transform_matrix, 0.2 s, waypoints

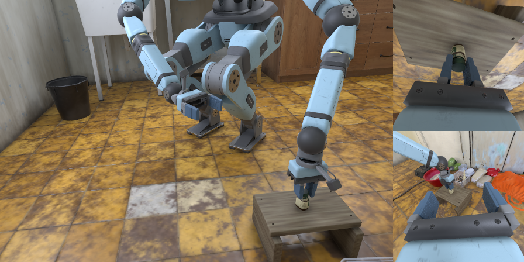R 470 303 416, 14 98 -10, 99 -14 0, 94. L 413 617 196, 0 0 -100, 74 -67 0, 26. Camera 1110 808 737, -68 -59 -44, -64 77 -5
right matrix: 0.011 0.990 0.143 0.470 0.098 -0.143 0.985 0.303 0.995 0.003 -0.098 0.416; gripper: 0.094
left matrix: 0.673 0.740 0.002 0.413 0.740 -0.673 0.000 0.617 0.001 0.001 -1.000 0.196; gripper: 0.026

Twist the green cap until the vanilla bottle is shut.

right matrix: 0.011 0.990 0.143 0.470 0.098 -0.144 0.985 0.303 0.995 0.003 -0.099 0.416
left matrix: 0.672 0.740 0.002 0.414 0.740 -0.672 -0.002 0.616 0.000 0.003 -1.000 0.195; gripper: 0.000
